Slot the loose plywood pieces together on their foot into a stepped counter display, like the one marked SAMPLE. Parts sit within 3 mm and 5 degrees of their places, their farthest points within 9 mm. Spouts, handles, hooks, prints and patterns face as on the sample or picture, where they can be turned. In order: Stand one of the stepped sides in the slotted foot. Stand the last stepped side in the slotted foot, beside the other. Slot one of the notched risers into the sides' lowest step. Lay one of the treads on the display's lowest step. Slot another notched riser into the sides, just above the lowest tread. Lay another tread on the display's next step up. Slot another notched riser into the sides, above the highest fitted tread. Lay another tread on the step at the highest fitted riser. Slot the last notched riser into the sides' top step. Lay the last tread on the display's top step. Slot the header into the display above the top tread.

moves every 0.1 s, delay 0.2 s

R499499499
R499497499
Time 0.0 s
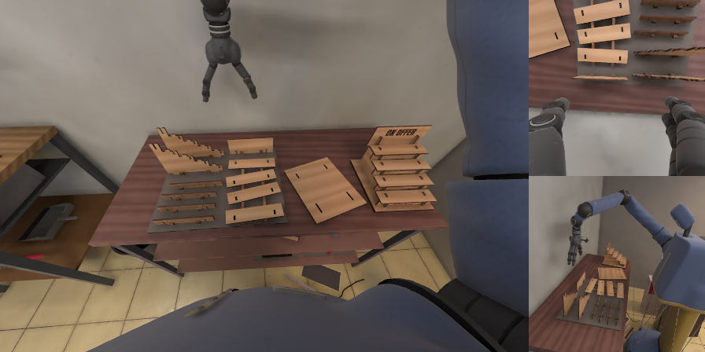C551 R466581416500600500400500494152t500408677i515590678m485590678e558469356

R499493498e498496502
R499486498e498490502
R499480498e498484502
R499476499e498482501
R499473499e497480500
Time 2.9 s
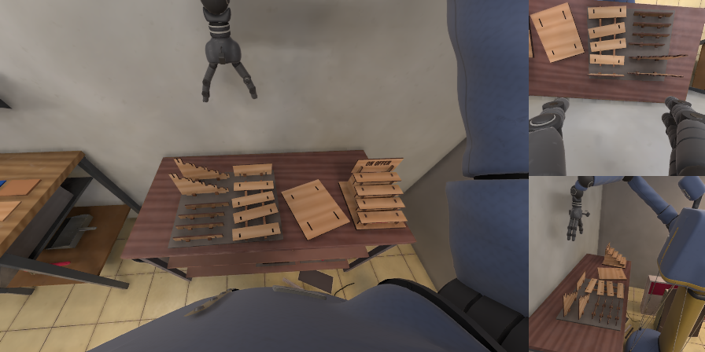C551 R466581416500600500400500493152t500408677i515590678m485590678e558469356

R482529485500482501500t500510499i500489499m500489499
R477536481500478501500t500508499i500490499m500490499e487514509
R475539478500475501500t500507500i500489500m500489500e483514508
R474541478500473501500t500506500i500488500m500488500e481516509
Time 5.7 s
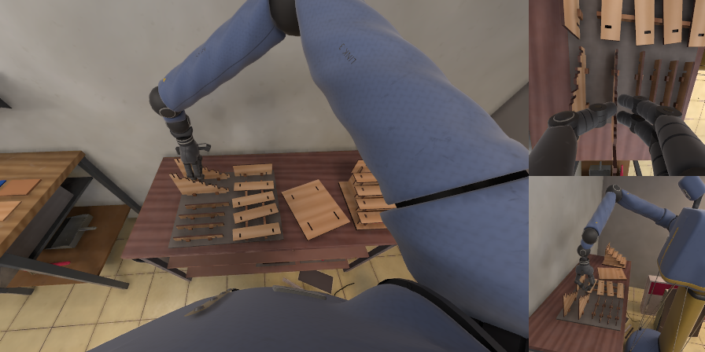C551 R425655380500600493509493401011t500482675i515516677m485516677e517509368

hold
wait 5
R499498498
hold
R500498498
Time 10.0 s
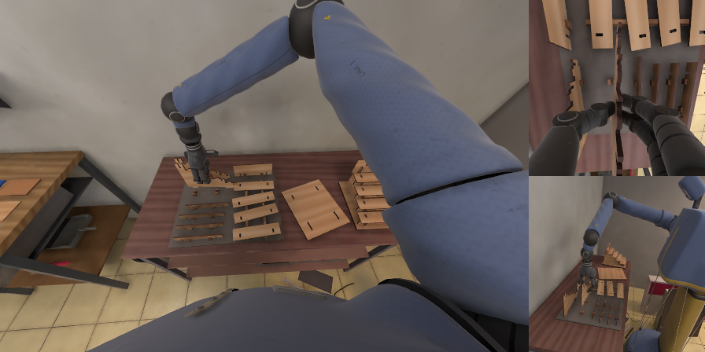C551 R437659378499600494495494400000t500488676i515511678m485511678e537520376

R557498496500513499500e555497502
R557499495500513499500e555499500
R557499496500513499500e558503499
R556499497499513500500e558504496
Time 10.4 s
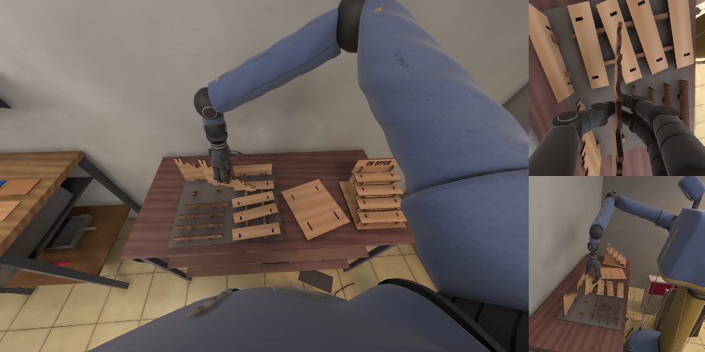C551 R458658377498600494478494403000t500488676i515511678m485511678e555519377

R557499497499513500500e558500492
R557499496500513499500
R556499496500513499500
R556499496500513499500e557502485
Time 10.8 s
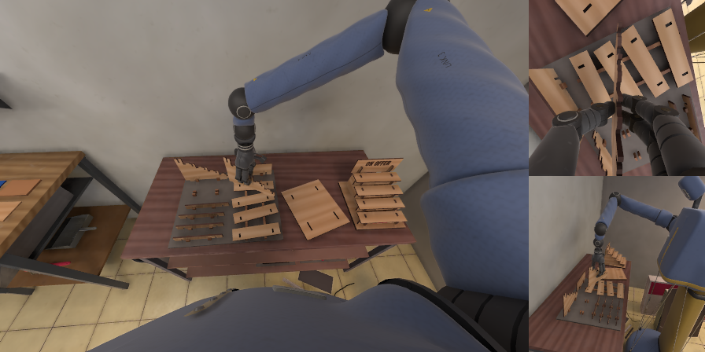C551 R486658377496600495457493410000t500488676i515511678m485511678e587519374

R556499496499513499500e558500482
R557498497500513500500e558501478
R557499497500513499500e558502476
R557499496500513499500e554503474
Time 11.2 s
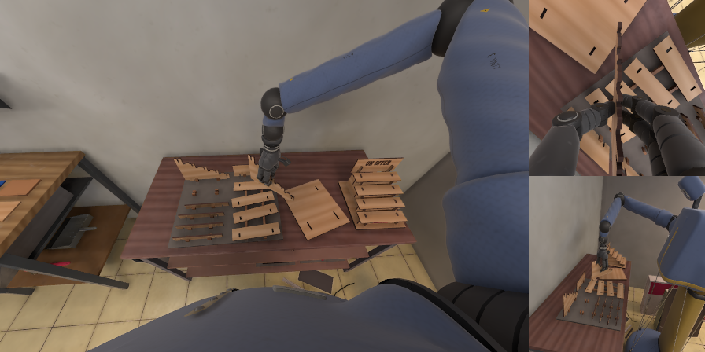C551 R507658376496600495443493418000t500488676i515511678m485511678e605519369

R556499496500513499500e554504471
R556498496500513499500e553503468
R556498497500513500500e551506465
R556499496500513500500e551505462
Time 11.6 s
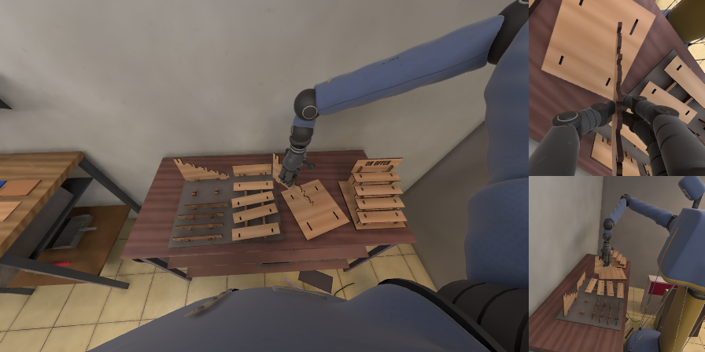C551 R531658375495600496428494431000t500488676i515511678m485511678e628520358

R556502496500514499500
R556503496500513499500
R552506497500512499500e545526460
R546510497500511499500e543535461
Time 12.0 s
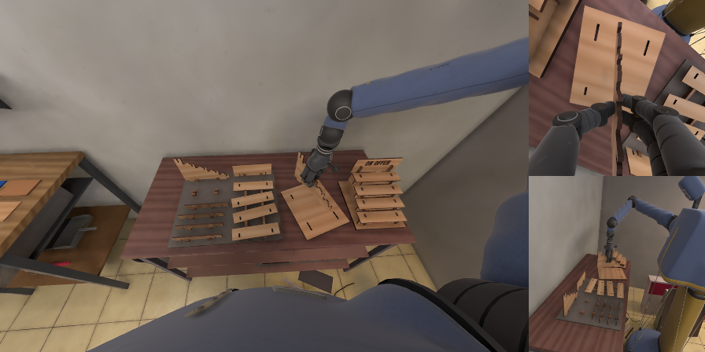C551 R556659374494600497416493447000t500488676i515511678m485511678e650522343

R531513498500508499500e528534474
R516513499e513522488
R504510499500501499500
R499506499
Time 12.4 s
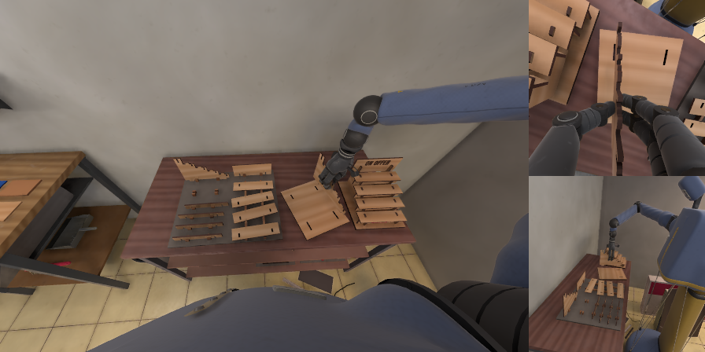C551 R575663374494600498408493460000t500488676i515511678m485511678e666534328

R498502499
hold
hold
hold
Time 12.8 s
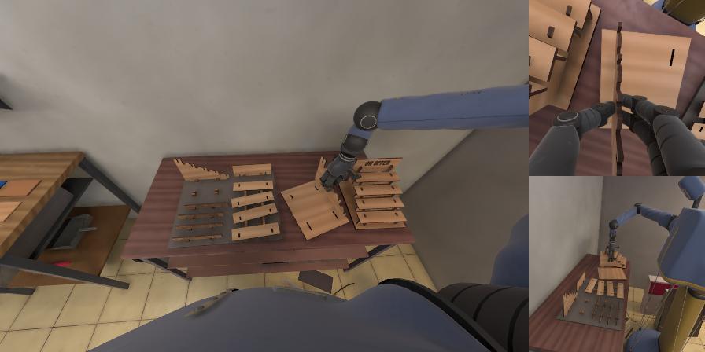C551 R576667374494600498408494461000t500488676i515511678m485511678e667537328

hold
hold
hold
hold
R498498499
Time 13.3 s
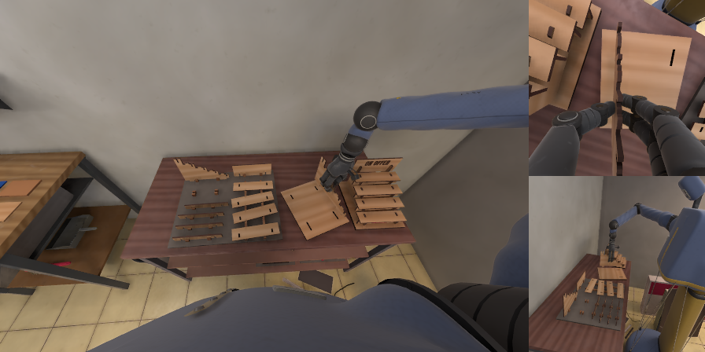C551 R576667374494600498408494461000t500488676i515511678m485511678e667537328

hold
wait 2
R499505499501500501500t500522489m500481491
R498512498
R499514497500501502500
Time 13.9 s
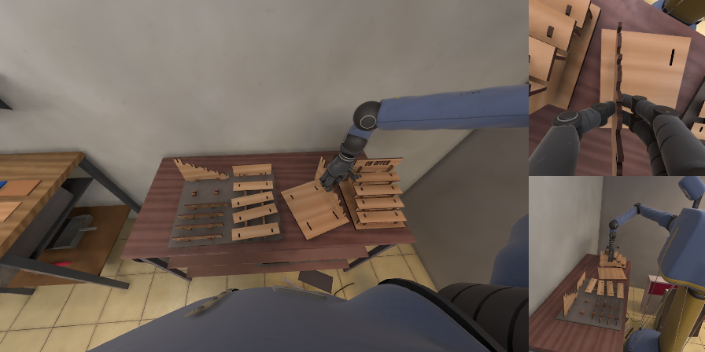C551 R576667374494600498408494461000t500488676i515511678m485511678e667537328

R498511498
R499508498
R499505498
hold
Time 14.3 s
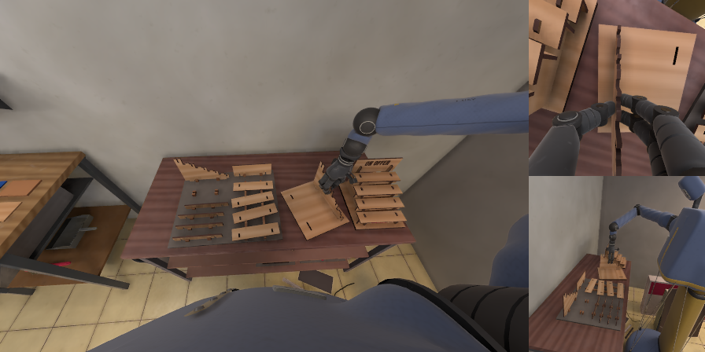C551 R576673373492600498408492462000t500488676i515511678m485511678e667540328

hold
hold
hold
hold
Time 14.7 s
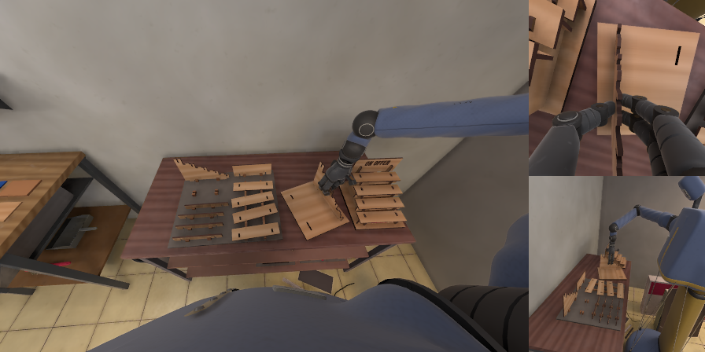C551 R576674373492600498408492462000t500488676i515511678m485511678e667541328

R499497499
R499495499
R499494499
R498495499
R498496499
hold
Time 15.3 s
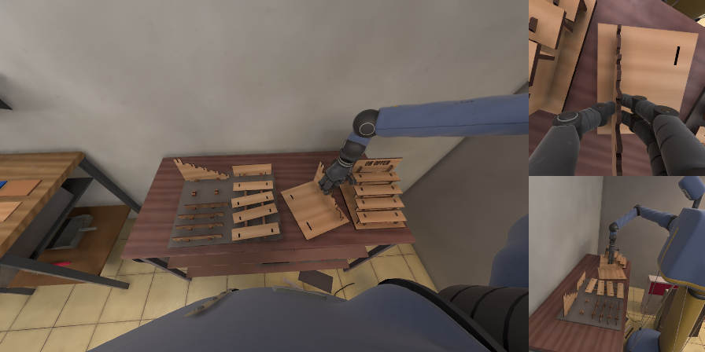C551 R576673373492600498408492462000t500488676i515511678m485511678e668541327

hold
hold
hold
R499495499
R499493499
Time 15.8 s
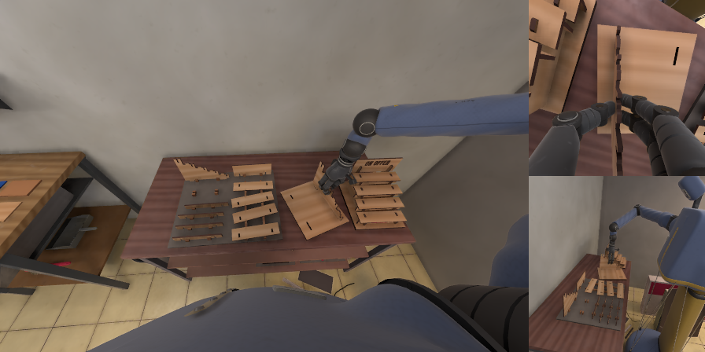C551 R575673373492600498408492462000t500488676i515511678m485511678e668541327

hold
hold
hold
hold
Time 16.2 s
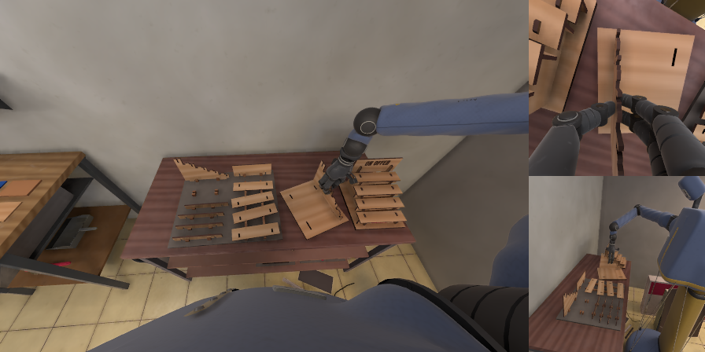C551 R575672373492600498408492462000t500488676i515511678m485511678e668540327

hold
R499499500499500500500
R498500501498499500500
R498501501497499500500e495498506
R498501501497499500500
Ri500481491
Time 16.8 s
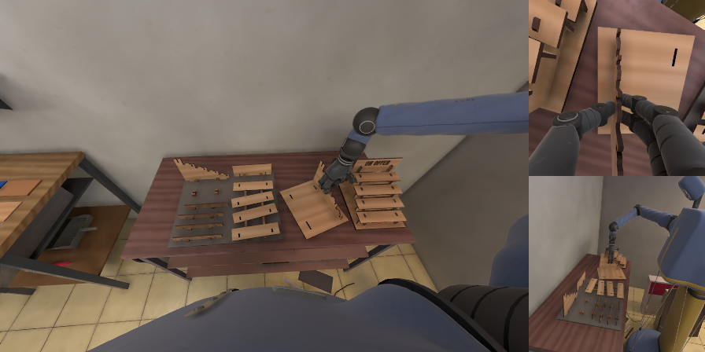C551 R575672374492600497408491461000t500488676i515511678m485511678e667541328

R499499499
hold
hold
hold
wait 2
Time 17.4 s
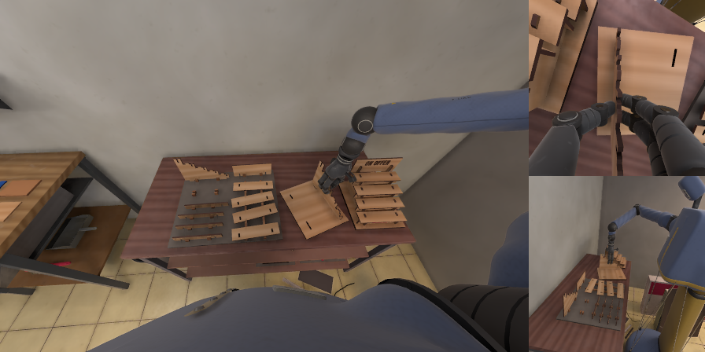C551 R575673374492600495409490461000t500488676i515511678m485511678e666540329

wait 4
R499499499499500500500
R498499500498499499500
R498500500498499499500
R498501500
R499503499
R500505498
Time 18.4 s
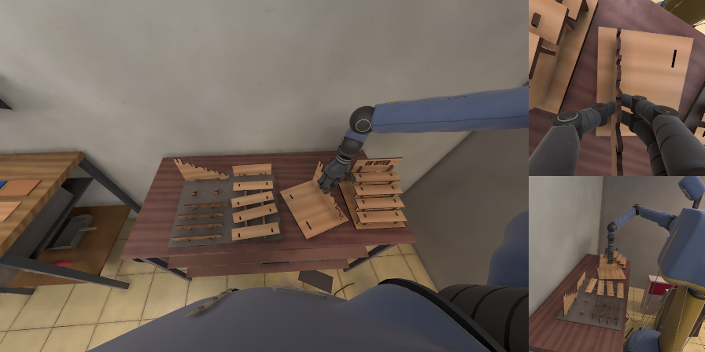C551 R575673374492599493409490460000t500488676i515511678m485511677e665540331

R500507499
R500509499
R499507500
R499506498
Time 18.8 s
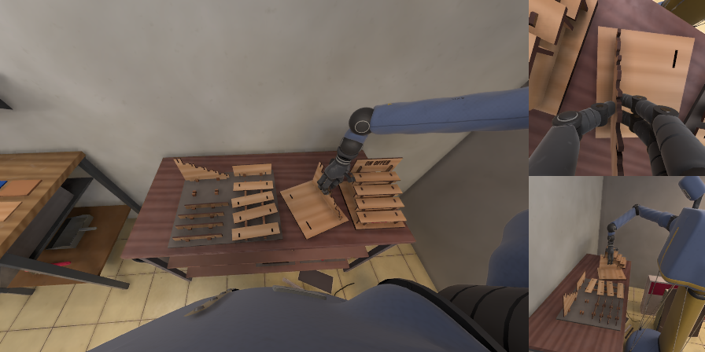C551 R575675375492599493409490460000t500488676i515511678m485510677e665541332

R500505498i500480490m500482492
hold
hold
hold
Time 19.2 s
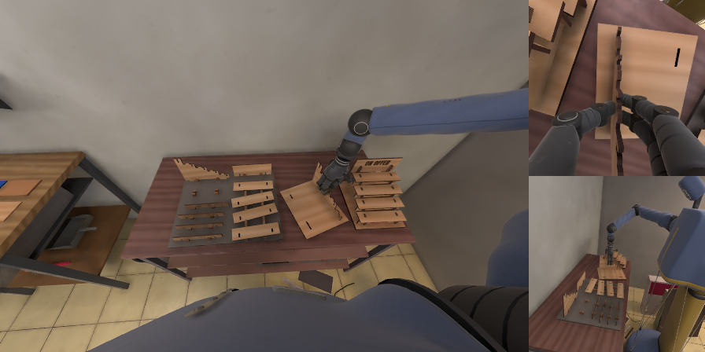C551 R575676375492599493409490460000t500488676i515511678m485510677e665541332

hold
R499502498t500511495i500490495m500491496
R499499498t500499500i500499500m500499500
Rt500499500i500501500m500501500
Rt500498500i500502500m500502500
Rt500497500i500503500m500504500
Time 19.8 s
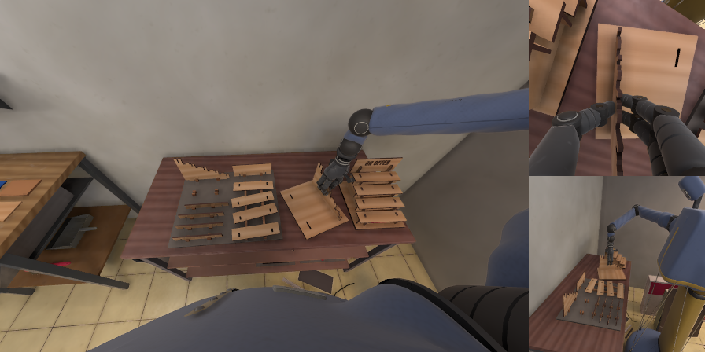C551 R575676375492599493409490460002t500487676i515512678m485511677e665541332

Rt500494500i500507500m500506500
R499498499t500493500m500506500
Rt500496500
hold
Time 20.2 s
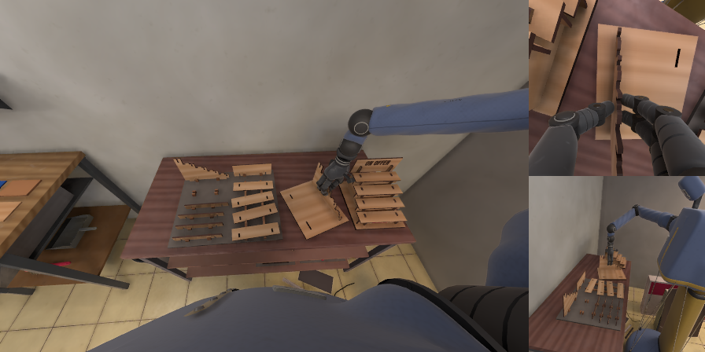C551 R575676374492599493409490460009t500483676i515515678m485515678e664541331

R499498499
hold
R499498499
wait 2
R499492499
R499484499
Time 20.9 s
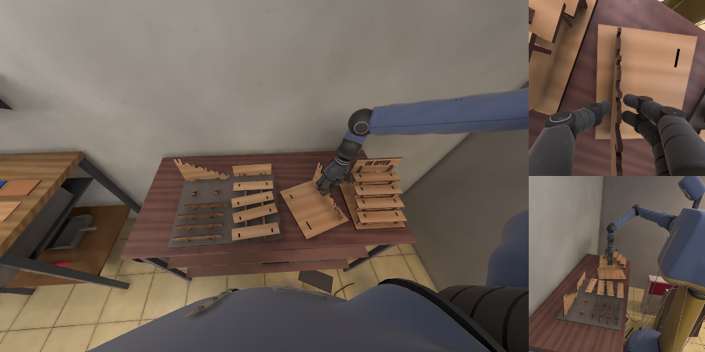C551 R575676374492599493409490460018t500479676i515520678m485519678e664541331

R499472499e505487493
R496461500e504481493
R487454501500498500500e498478499
R476455503500495500500e489479509
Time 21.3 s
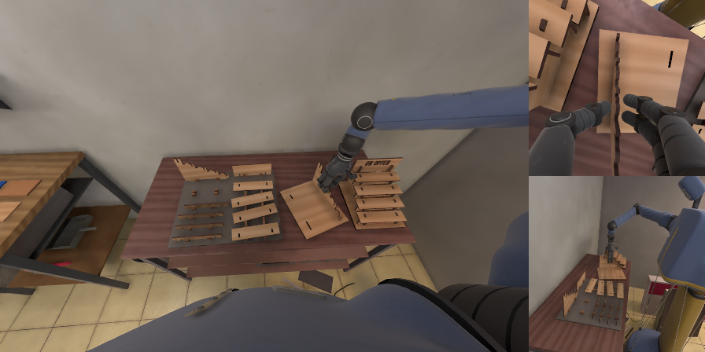C551 R575668374492599493409490460018t500479676i515520678m485519678e665538330

R462464507500491499500e475480525
R452475509500489499500e466484534
R447486510499488500500e461488537
R446492510500488500500
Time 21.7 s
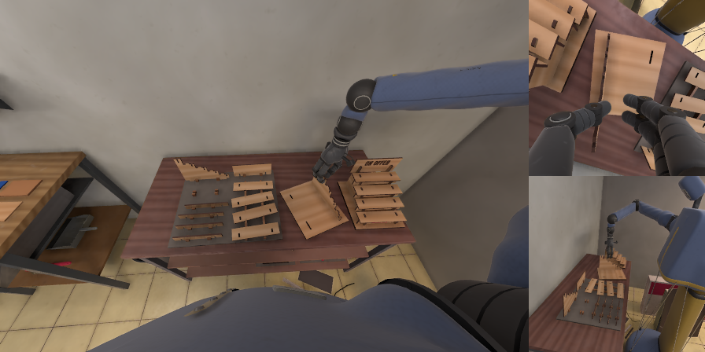C551 R563651377493600493413491452018t500479676i515520678m485519678e660529334

R446496509500487500500
R446498508501487500500
R445500509501488501500e454498532
R445501510501488501500e453498530
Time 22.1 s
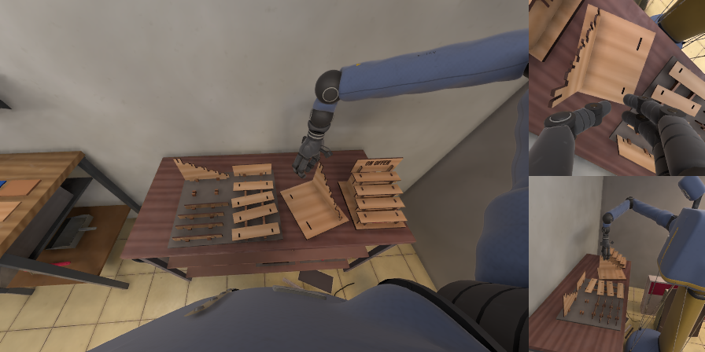C551 R541648381495600491423491437018t500479676i515520678m485519678e642524350

R445502510501487501500e452500528
R445502509501487501500e450503526
R446501509501488500500e449503524
R446501509501488500500e450502521
